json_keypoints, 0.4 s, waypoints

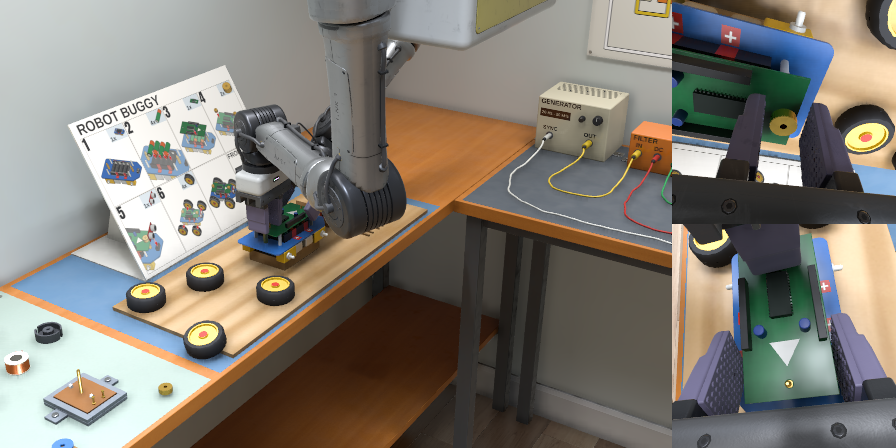R 341 -51 941, -1 82 -57, 100 1 0, 63. L 340 40 947, 0 0 -100, -6 100 0, 28. Base. Camera -602 1199 1672, 51 -74 -44, -83 -56 -1
{"right": {"points": [341.2, -149.9, 1009.4, 298.9, -51.7, 940.8, 382.1, -51.2, 940.8]}, "left": {"points": [339.3, 40.3, 1067.0, 338.1, 64.3, 947.0, 341.1, 16.0, 947.0]}, "base": [0.0, 0.0, 0.000]}

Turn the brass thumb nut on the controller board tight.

{"right": {"points": [341.3, -149.9, 1009.5, 306.9, -51.7, 940.9, 374.5, -51.3, 940.8]}, "left": {"points": [339.4, 40.3, 1067.1, 339.0, 50.8, 947.1, 340.3, 29.4, 947.1]}}
